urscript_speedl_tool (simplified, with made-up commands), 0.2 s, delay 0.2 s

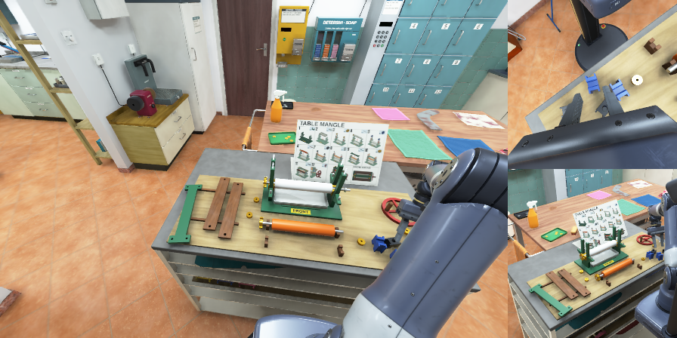R 478 567 305, -23 88 -42, -88 0 47, 40. Base. Camera 662, 0 66 75, 100 0 0

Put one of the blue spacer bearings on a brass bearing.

speedl(in_tool([-0.005, -0.001, 0.022, 0.00, 0.00, 0.00]), a=5)
rq_move(161)
set_base([0.000, 0.000, 0.00])
